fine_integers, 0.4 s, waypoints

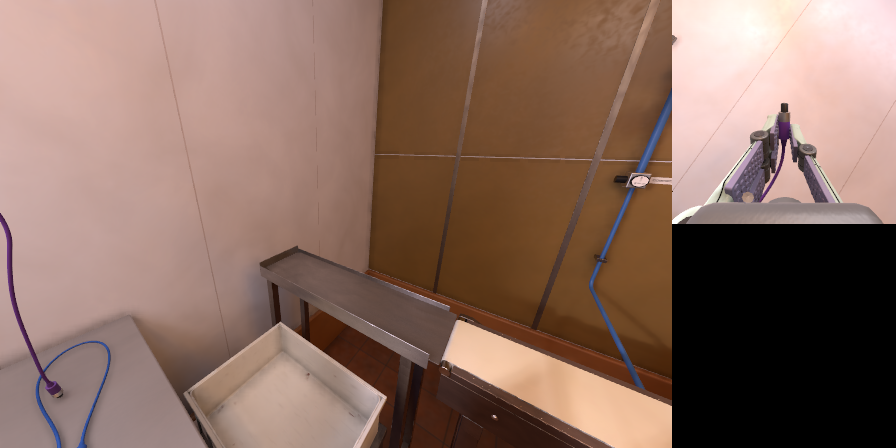R 587 266 1573, 72 61 32, 38 -74 56, 13. Base. Head -22 19. Camera 242 -36 1354, 87 -36 -33, -38 -92 0
58664,26641,157284,-14102,-11158,-25065,1328,0,0,0,-3914,3379

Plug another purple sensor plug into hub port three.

58272,26500,159654,-13165,-9576,-25655,39,-4,4,0,-3914,3379
